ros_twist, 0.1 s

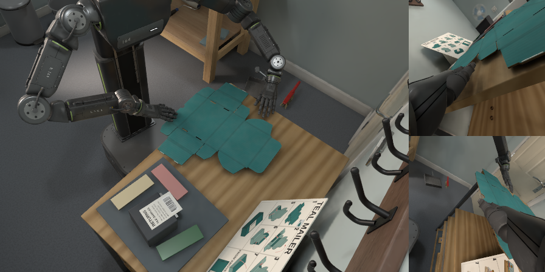R 287 -65 799, 3 7 -100, 35 93 7, 25, tips 46 87 63, 23 121 81, 4 129 85, -15 120 84, -33 101 74. L 501 358 795, 17 -24 -96, -57 77 -29, 25, tips 47 -87 62, 23 -120 82, 4 -129 86, -15 -121 82, -33 -101 74. Base. Camera 996 -455 1868, -40 39 -83, 62 78 7

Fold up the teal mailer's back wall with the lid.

right_twist: {linear: {x: -0.002, y: 0.002, z: -0.004}, angular: {x: 0.00, y: 0.00, z: 0.00}}
right_gripper: {position: 0.025}
right_thumb: {thumb_x: 0.000, thumb_y: 0.000, thumb_z: 0.000}
right_index: {index_x: 0.000, index_y: 0.000, index_z: 0.000}
right_middle: {middle_x: 0.000, middle_y: 0.000, middle_z: 0.000}
right_ring: {ring_x: 0.000, ring_y: 0.000, ring_z: 0.000}
right_little: {little_x: 0.000, little_y: 0.000, little_z: 0.000}
left_twist: {linear: {x: 0.064, y: -0.091, z: -0.009}, angular: {x: -0.02, y: -0.07, z: 0.00}}
left_gripper: {position: 0.025}
left_thumb: {thumb_x: 0.000, thumb_y: 0.000, thumb_z: 0.000}
left_index: {index_x: 0.000, index_y: 0.000, index_z: 0.000}
left_middle: {middle_x: 0.000, middle_y: 0.000, middle_z: 0.000}
left_ring: {ring_x: 0.000, ring_y: 0.000, ring_z: 0.000}
left_little: {little_x: 0.000, little_y: 0.000, little_z: 0.000}
cmd_vel: {linear: {x: 0.000, y: 0.000}, angular: {z: 0.00}}
